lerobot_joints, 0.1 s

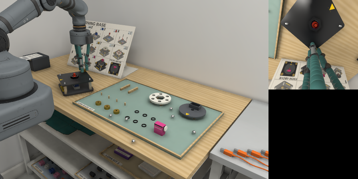R joints -82 65 61 54 -21 77 110, 554 306 878, 0 0 -100, -91 40 0, 24. Torso joints 754. Camera -171 -648 1319, 69 58 -43, 64 -77 1
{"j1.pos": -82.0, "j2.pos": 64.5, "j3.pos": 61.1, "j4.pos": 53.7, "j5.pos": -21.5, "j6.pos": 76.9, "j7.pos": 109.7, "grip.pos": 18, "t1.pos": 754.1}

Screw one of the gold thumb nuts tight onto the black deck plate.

{"j1.pos": -85.0, "j2.pos": 67.9, "j3.pos": 63.2, "j4.pos": 49.1, "j5.pos": -22.6, "j6.pos": 79.9, "j7.pos": 135.1, "grip.pos": 14, "t1.pos": 754.4}
